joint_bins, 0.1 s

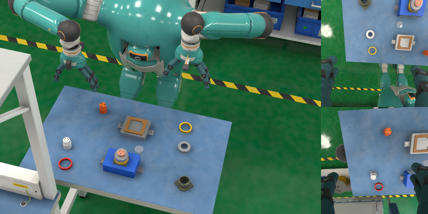R joints 141 67 -84 99 117 -97 -27, 485 -146 1033, 0 0 -100, 0 100 0, 126, tips 0 -75 146, 12 74 147, -12 74 147. L joints 159 81 -95 98 -55 107 -38, 444 245 1121, 0 0 -100, 0 -100 0, 126, tips 0 75 145, 12 -74 147, -12 -74 147. Torso joints 363. Base. Camera 1609 408 2263, -66 -14 -74, -25 97 4

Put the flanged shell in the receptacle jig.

127 128 128 130 127 129 126 255 128 130 128 128 126 128 128 126 128 124 128 128 128 125 125 126 255 128 126 128 128 130 128 128 130 128 128 128 128 128
